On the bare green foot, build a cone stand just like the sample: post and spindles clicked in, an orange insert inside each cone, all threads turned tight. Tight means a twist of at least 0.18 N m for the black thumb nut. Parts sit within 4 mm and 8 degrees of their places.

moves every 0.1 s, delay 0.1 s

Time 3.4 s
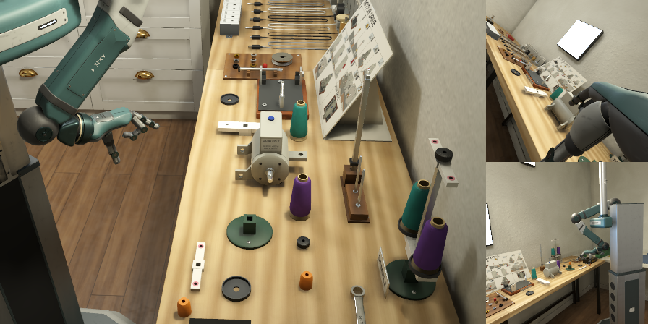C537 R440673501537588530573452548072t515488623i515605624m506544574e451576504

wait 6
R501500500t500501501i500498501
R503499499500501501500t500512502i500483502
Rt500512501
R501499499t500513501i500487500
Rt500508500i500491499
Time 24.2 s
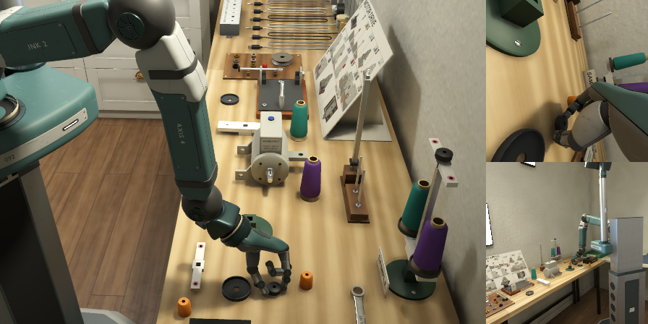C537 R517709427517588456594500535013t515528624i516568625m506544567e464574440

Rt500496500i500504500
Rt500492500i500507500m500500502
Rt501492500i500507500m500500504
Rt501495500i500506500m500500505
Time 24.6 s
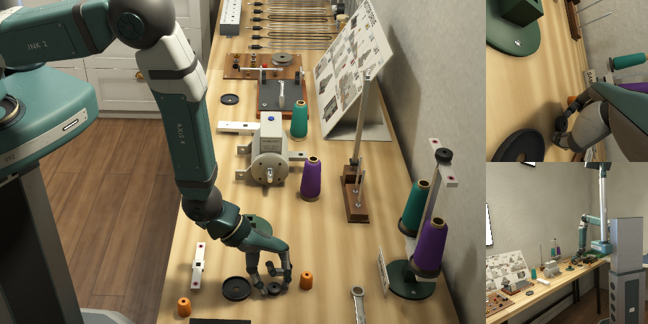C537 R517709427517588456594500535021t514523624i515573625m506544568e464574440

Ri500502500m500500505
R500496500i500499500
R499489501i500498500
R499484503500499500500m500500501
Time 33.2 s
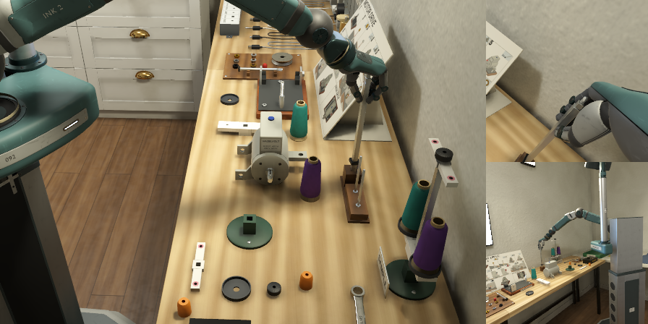C537 R568645513512598518599486507005t515535624i525557626m506552624e457560476

R500475500t502512497i497489496
R500484501t502512496i497488496
hold
R499496501
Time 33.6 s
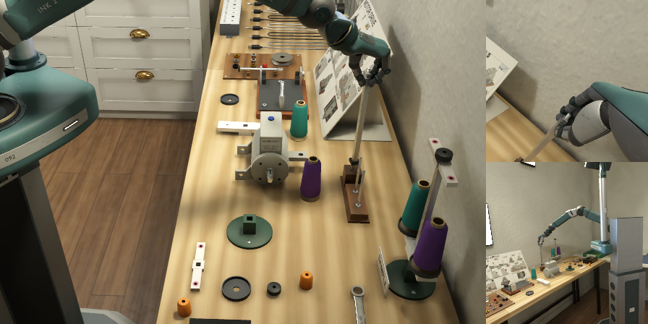C537 R569639513512598518599487507004t515535624i525557627m506552624e455558475

hold
hold
R498496500
R497495499
R495493496
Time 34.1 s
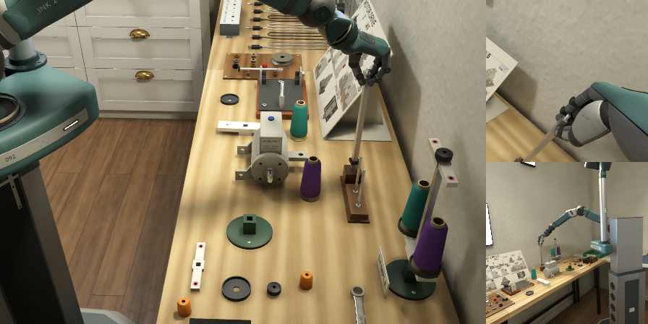C537 R568638512512598518599486507004t515535624i525557627m506552624e455557475

R493491493
R490489489500501500500i497488495m500501501
R486489485500502500500m499498499
R482487481500502500500
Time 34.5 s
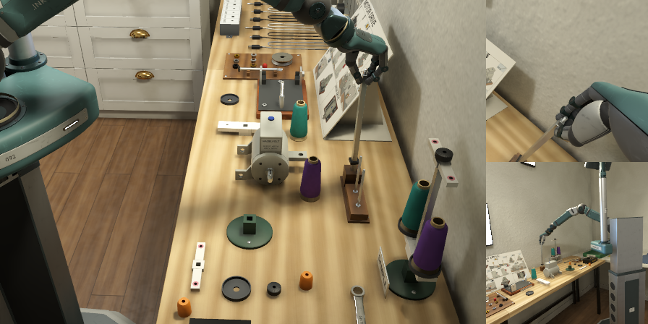C537 R565635508513598518599486506003t516536624i525556626m506552624e452552473

R477489477500502500500
R472492474499503501500i498494498
R470494472499503501500i499497499
R467497471500503501500
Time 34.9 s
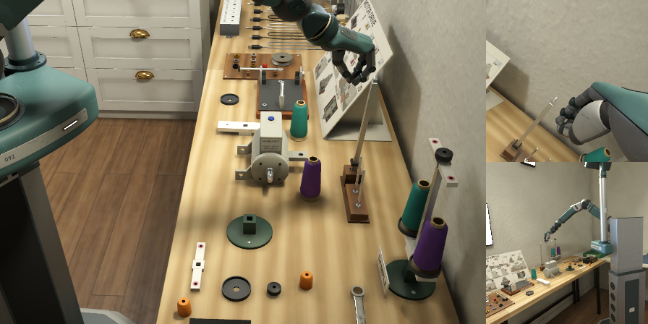C537 R554630497514598517599486502000t516543622i523551625m506551623e443541468

R464498471500504501500t500498503i501499501m501499502
R461500471500504501500
R460503473499503501500t500500501i500499500
R458506475499503501500i499498499
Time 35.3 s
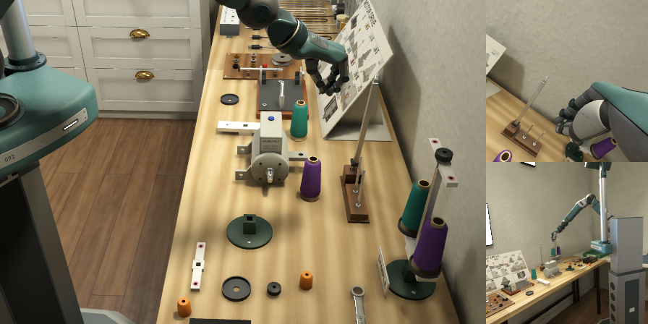C537 R538631485515598516599486496000t516541625i524551626m507551625e432531463

R461507478t500504499i499498499m500498499
R475505487t500504499
R492502495500501501500
hold
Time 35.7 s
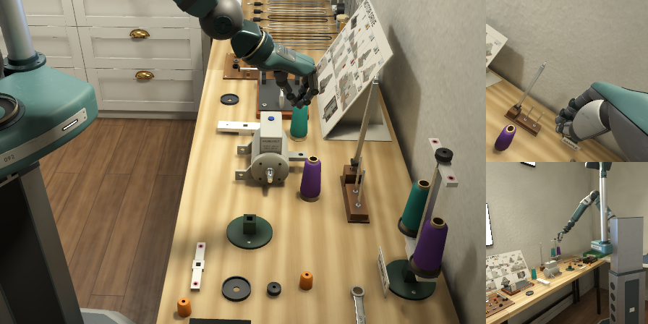C537 R527632479515598516599486494000t516541624i524551625m507550625e426527461

Ri499498499
hold
R500499500
R508496507500499498500t500500499i500501500m500502500
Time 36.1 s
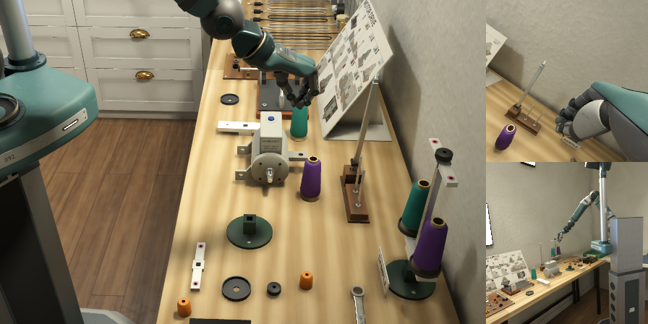C537 R528632479514598516599487494000t515541624i523551625m507550625e426527461

R519492515501498496500t500491500i501510501m500511500
R529487522501497493500t500483500i501517500m501518500
R536484526501496490500t500483501i500517500m500517500
R539482527501496490500
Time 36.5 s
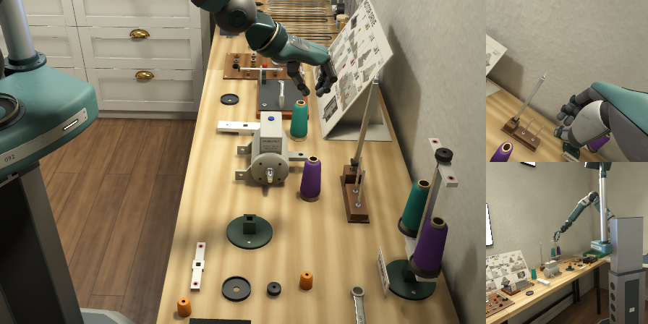C537 R539627488522596518597478498023t515528624i524565625m507566625e431530464

R540481527501496493500
R542484528501497499500
R545489527500497505500
R547497526498497509500
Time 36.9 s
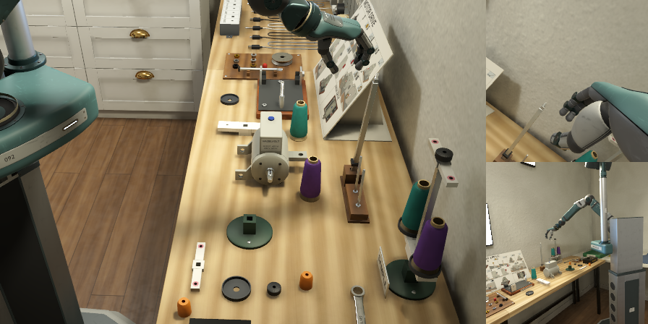C537 R560621501521596519597478503032t515523625i524570625m507570625e441538468

R547503525498498511500
R536511519498498510500
R522518513498499507500
R510514507
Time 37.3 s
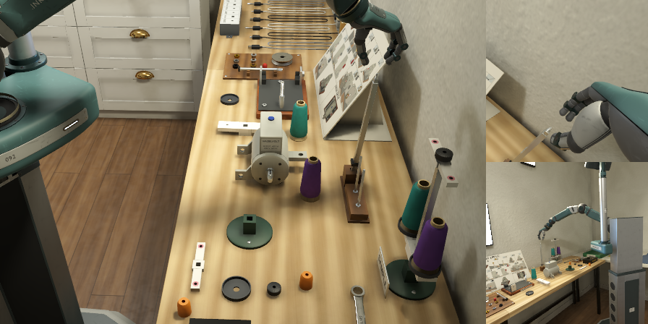C537 R572625508508598516599491506032t515523625i524570625m507570625e455557473

R503506502500500501500
hold
hold
R500509500
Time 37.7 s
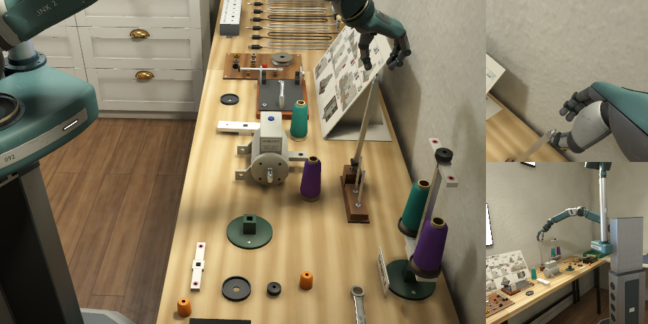C537 R573627509507598516599492506032t515523625i524570625m507570625e457559474

R499520500
R498525501
R498524501
R499523501
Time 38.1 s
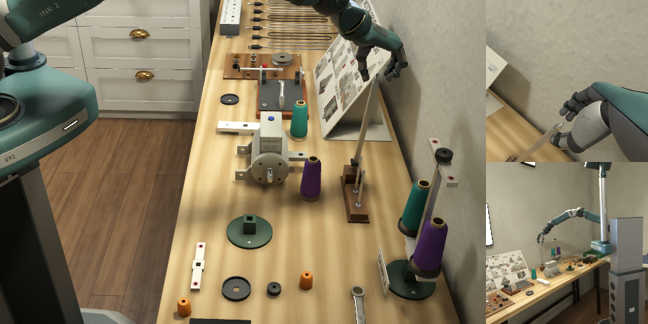C537 R572636509507598516599492506032t515523625i524570625m507570625e458561474

R499523501
R498524501
R498523501
R499520501500500499500
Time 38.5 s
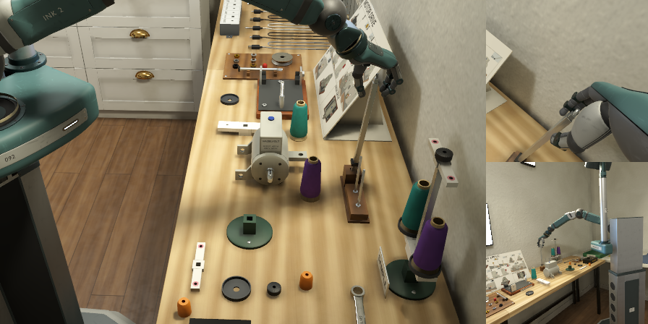C537 R572646510507598516599491506032t515523625i524570625m507570625e460565475

R499518501
R499511501
R499504500500500500500
hold
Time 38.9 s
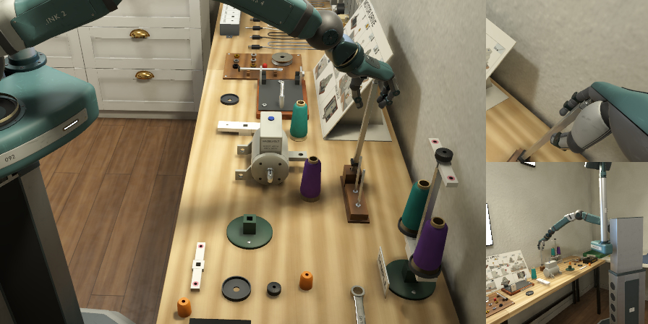C537 R571651510508598516599491507032t515523625i524570625m507570625e460567475

R500499500
Rt500508500i500495500m500495500
hold
Ri500495500m500495500
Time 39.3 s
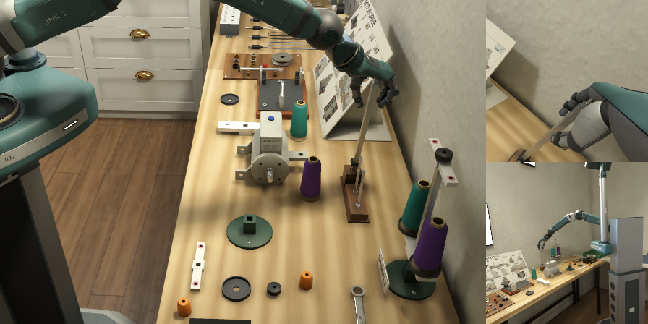C537 R571651510508598516599491507023t516528625i524567626m507567625e460567475

Rt500506499i500494500m500495500
Rt500505500i500495500m500495500
Rt499505500i500494500m500495500
Rt499504500i500494500m500495500
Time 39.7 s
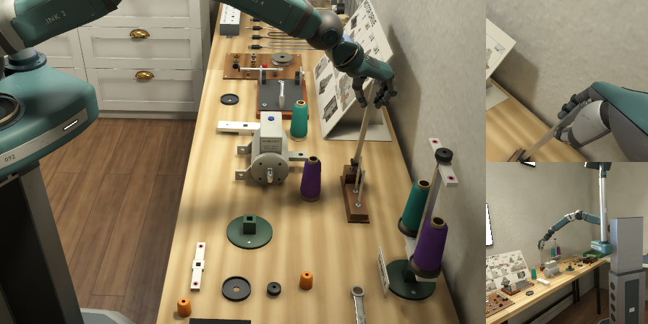C537 R571651510508598516599491507012t516534625i524560626m507561625e460567475

Rt500499500i500494500m500495500
Ri500499499m500495500
Rt500503499i499497499m499500500
Rt500510498i499497499m499500499
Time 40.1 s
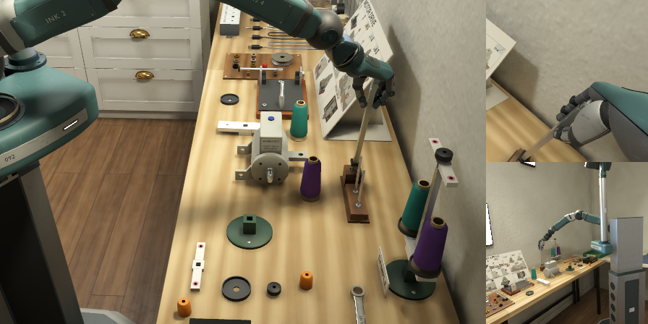C537 R571651510508598517599491507010t515532625i524558625m507557626e460567475

Rt501514496i499494498m500498498
Rt501515496i499492498m500495498
Rt501513496m500495498
hold
Ri498493497
hold
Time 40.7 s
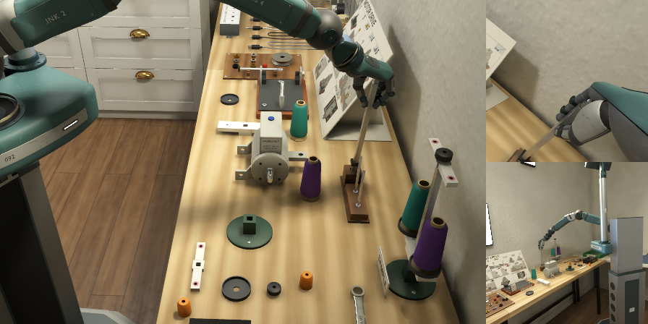C537 R571651510508598516599491507006t515536625i525557626m506557625e460567475

hold
R497498503498497498500
R493495507496494496500
R492489508496494496500
R493484507497495497500
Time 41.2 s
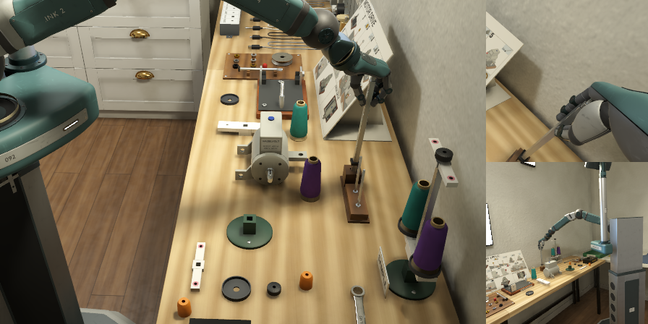C537 R569649512511599513598487513006t515536625i524557626m506557625e459564476

R496479504498497498500
R498477502
R499476500
R500479500
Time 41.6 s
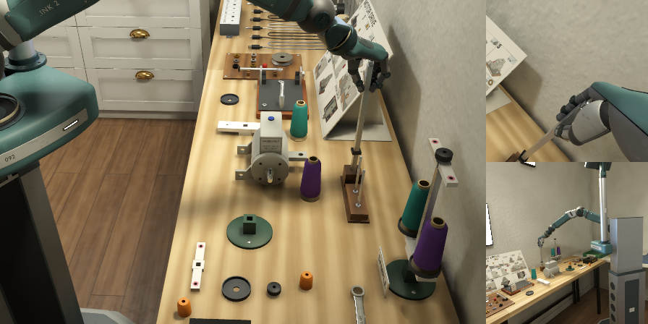C537 R568639513512598512598486516006t515536625i524557626m506557625e456559476

R500486500
hold
hold
hold
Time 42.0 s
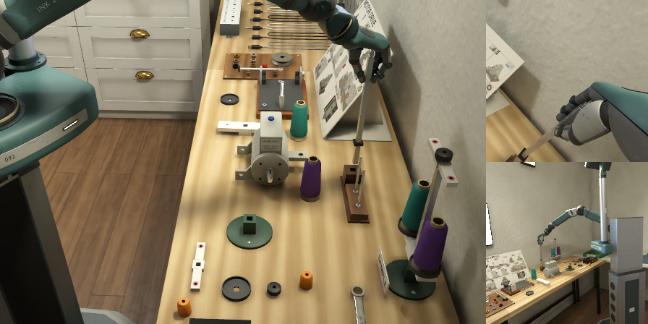C537 R568637513512599512598486516006t515536625i524557626m506557625e455557476

hold
R499498499
R498496498
R495494495
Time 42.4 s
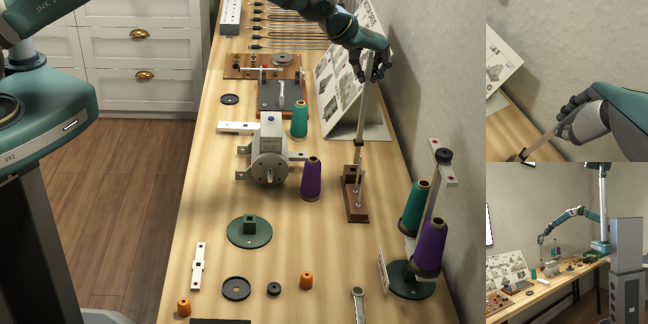C537 R568636513512599512598486516006t515536625i524557626m506557625e455557476

R492493492
R488491488499501500500
R484489485
R479488481499501500500
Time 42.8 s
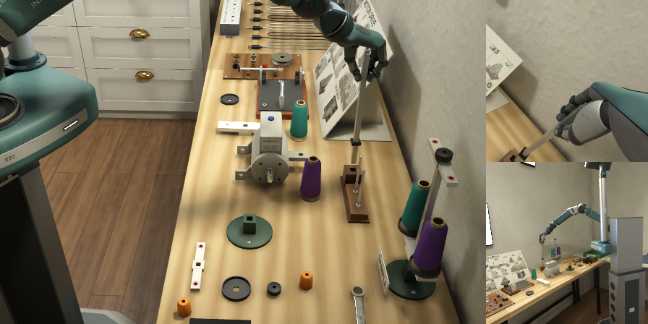C537 R563633508513599511598486515006t515536625i524557626m506557625e451550473

R474488477498501501500
R468490473498501501500
R463492472498502501500
R459494472
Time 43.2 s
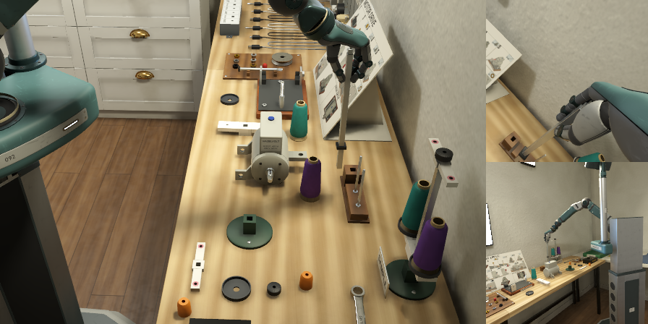C537 R550629497512599509598486514006t515536625i524557625m506557625e441538468

R457497472498502501500
R454502473
R453506475498501501500
R453509477498501501500
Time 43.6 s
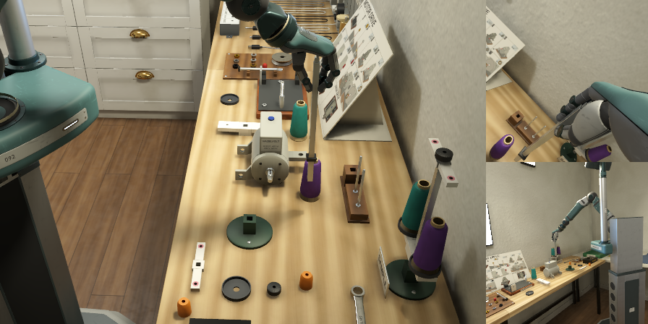C537 R532630486512599506598487512006t515536625i524557625m506557625e428528463

R455511479499502501500
R459512482499502501500
R463512484
R469512487499501501500
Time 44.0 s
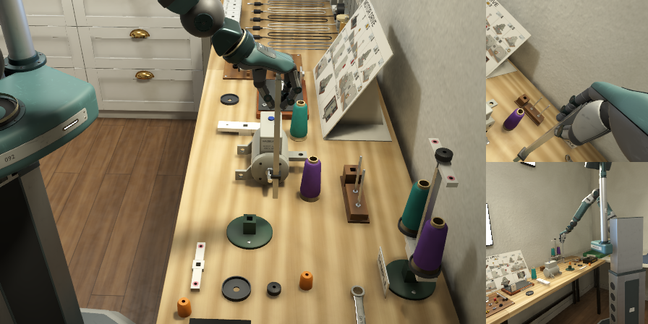C537 R514635478512599504599487510006t515536625i524557625m506557625e418523460

R475510489499501501500
R482508491
R487506493
R492504496
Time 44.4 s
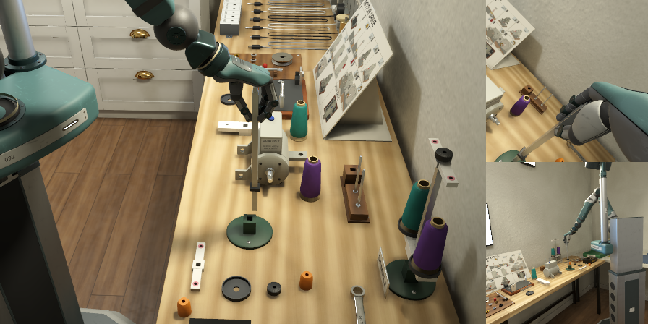C537 R505638474512599503599488509006t515536625i524557625m506557625e415522459

R495502497500500500500
hold
hold
Rt499511496i499496499m500494497
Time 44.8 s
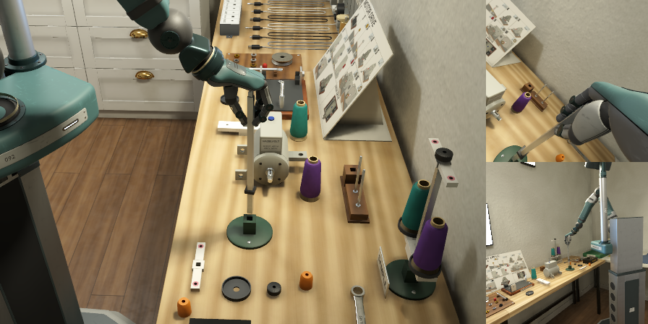C537 R504639473512599503599488509004t516537624i524555625m506557625e415522459

hold
hold
hold
hold
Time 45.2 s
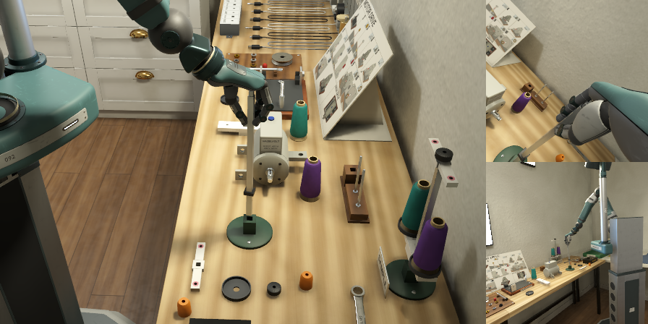C537 R504639473512599503599488509004t516537624i524555625m507557625e415522459

hold
hold
R499501500
R499503499500500500500
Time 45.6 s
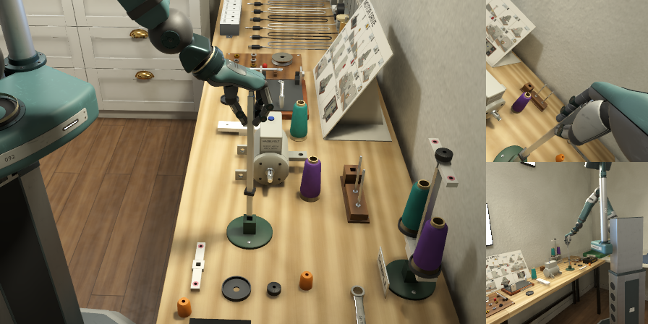C537 R504640473512599503599488509004t516537624i524555625m507557625e415522459

R500504498
R500505498
R500505499
R499504500
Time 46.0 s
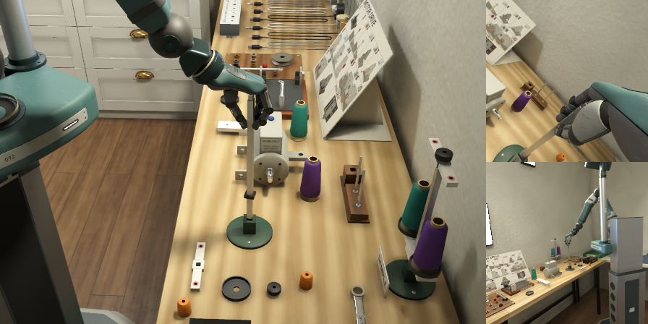C537 R504642472512599503599488509004t516537624i524555625m507557625e417523459

R499502500497497500500
R499501500495494499500
R500500501493492499500
R500500501493492499500
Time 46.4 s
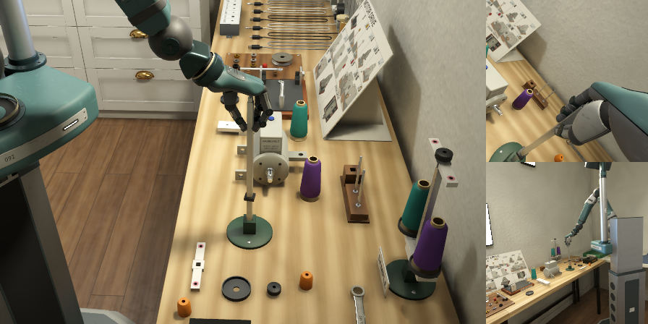C537 R504642472513599497598488517004t516537624i524555625m507557625e417523460

R500500501493492498500
R499500501493492498500t498511496
R499501501495494499500
R500503500497496500500
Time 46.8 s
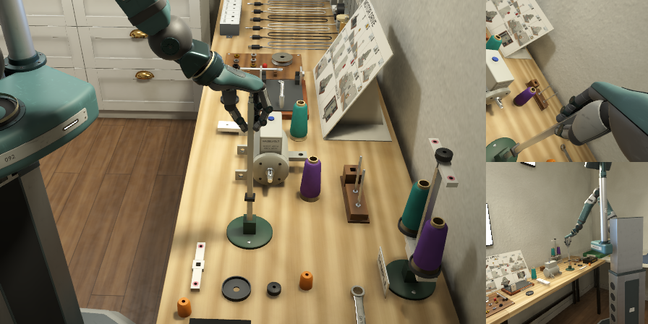C537 R504643473516598490595488528004t515537624i524555625m507558625e418523460

R500502500498498500500
hold
hold
R501503493500502500500
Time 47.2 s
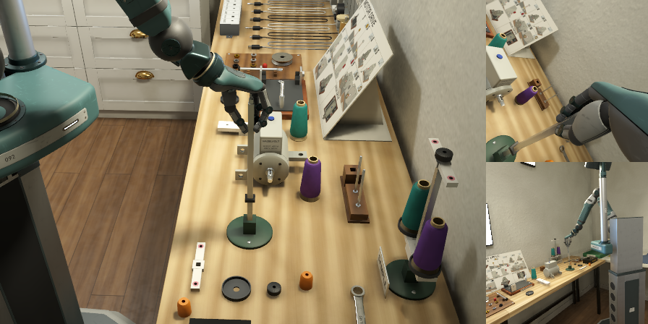C537 R504643473516598488595488530004t515537624i524555625m507558625e418523460

R502507487501504500500
R502513488503506500500
R501515493505507500500i499497499m499492496
R500514497504505501500
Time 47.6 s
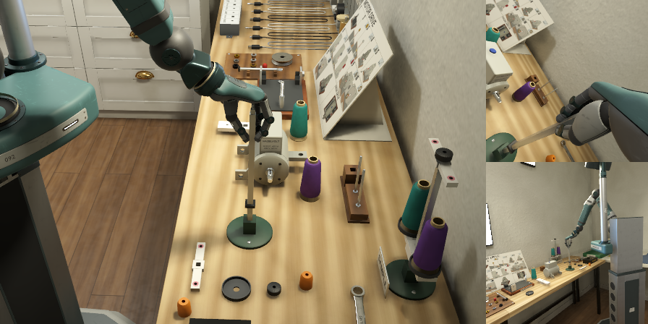C537 R505649469515599492597487521004t514537624i524554625m507558625e423525459

R500511498
R500510499
R499511499
R499514499
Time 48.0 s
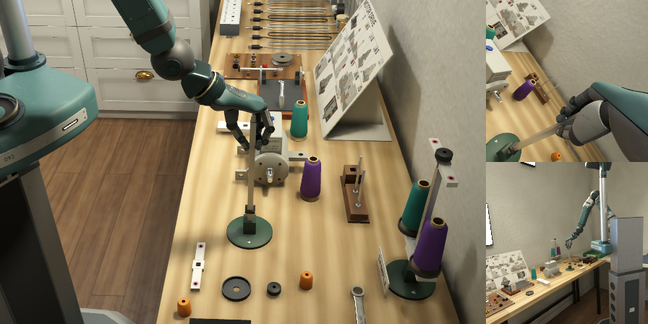C537 R505651469515599492597487520003t513538624i523553625m506559625e426527459

R499516499t503510497i499496499m500494498
R499520500500500501500
R501522499
R500523499
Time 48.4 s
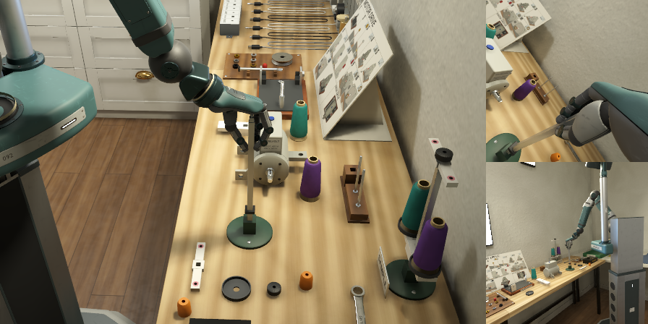C537 R505652469517598492597485521004t515536624i523552625m507557625e427527459

hold
hold
R500517499t501510497i499499499m499496498
R500512499t501508498m499497499
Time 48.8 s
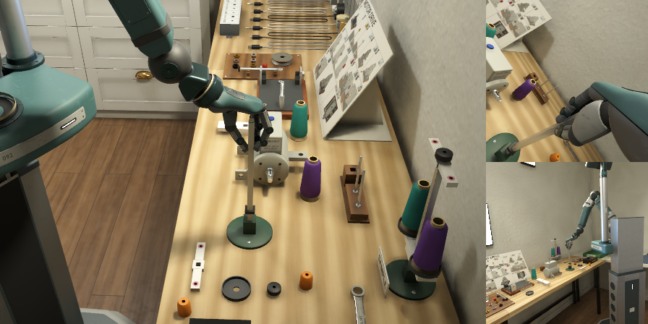C537 R504652469516598491597486521004t515537624i524553625m507558625e427527459

R501507499t500506498i499499499
R501503499t500505499i499499500m500497499
R501500499i499499500m500497499
R501498500t500504499
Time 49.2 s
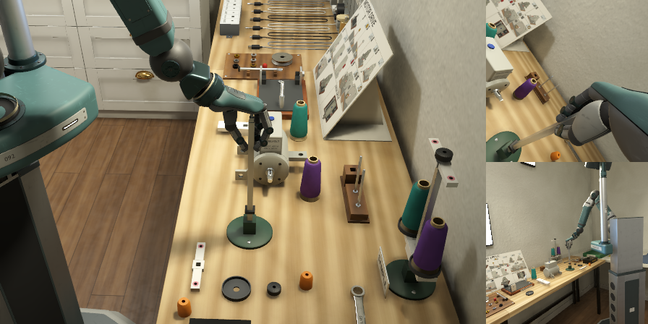C537 R504651469515599491597488521005t516537624i524555625m506559626e425527459

Rm500497499
R501499499501501500500
hold
Rt500503499i500499499
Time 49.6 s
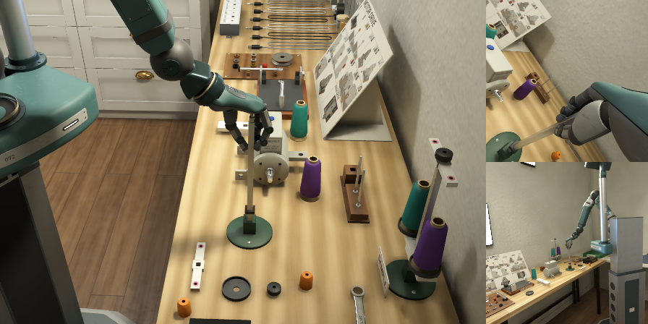C537 R504651469514599492597488520006t516536624i524555625m506559626e425526459

Rm500498499
Rt500501500i500499500m500499500
R501499499t500499500i500501500m500501500
Rt500497500i500503500m500504500
Rt500495500i500505500m500506500
Rt500489500i499514500m500509500
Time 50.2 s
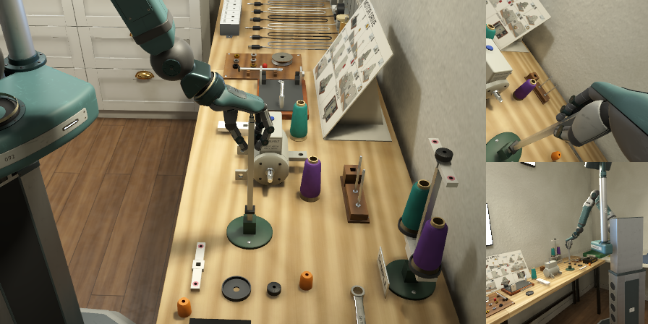C537 R505651469514599492597488520012t516533625i525558625m506562626e425526459

Rt500492500i499514500
Ri499509500
Rt499499500i500501500m500501499
hold
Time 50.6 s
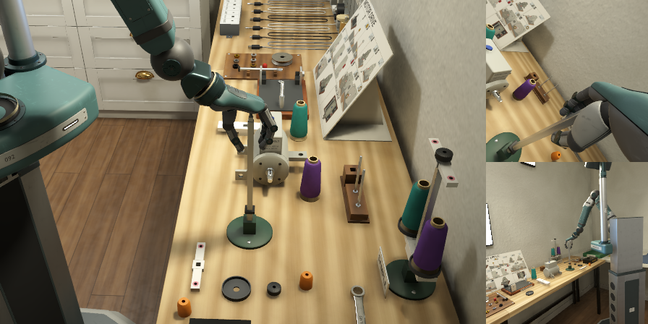C537 R505651469514599492597488520029t515525625i524570625m506569625e425526459

R500498500
R500486500
R500472500
R499461500
R499457500
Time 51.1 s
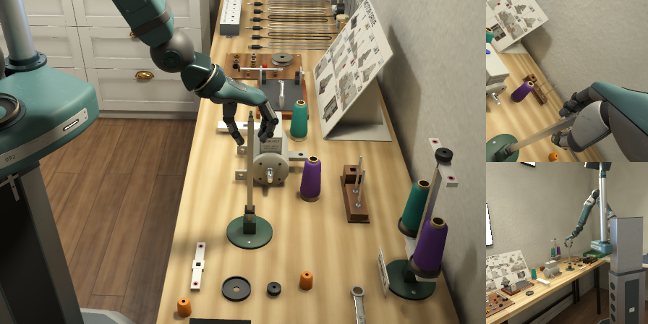C537 R505643469514599492597488520028t515525625i524569625m506569625e416522459

R500460500
R500468500
R500482500
hold
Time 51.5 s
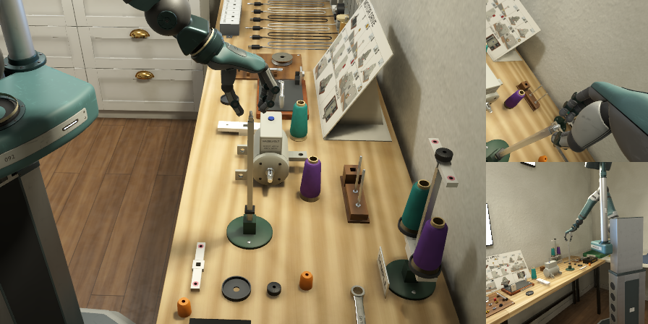C537 R505627469514599493597487520028t515525625i524569625m506569625e405519458

R501500500
hold
hold
hold
